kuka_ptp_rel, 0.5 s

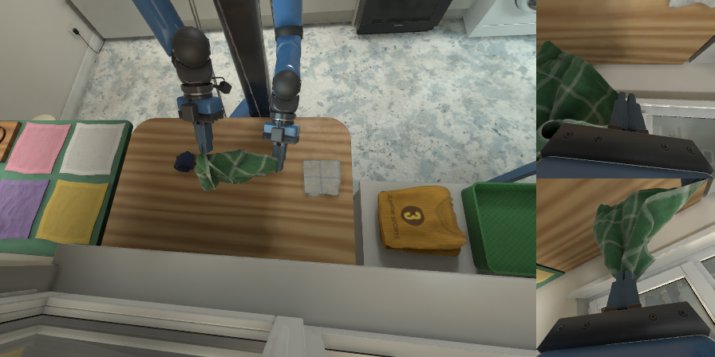R joints -38 24 115 -26 -104 40, 559 32 495, 66 -3 -75, 24 96 17, 2. L joints 2 -7 122 9 -62 -17, 557 206 370, 81 -10 -58, 19 98 10, 4. Torso joints 718. Base. Camera 812 276 1028, -31 -14 -94, -8 99 -12

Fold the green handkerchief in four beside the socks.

R: PTP_REL {A1 3.69, A2 -8.37, A3 6.88, A4 3.67, A5 0.96, A6 14.83}
R: GRIP(1.0)
L: PTP_REL {A1 0.07, A2 0.64, A3 8.02, A4 1.42, A5 -12.42, A6 -14.24}
L: GRIP(0.0)
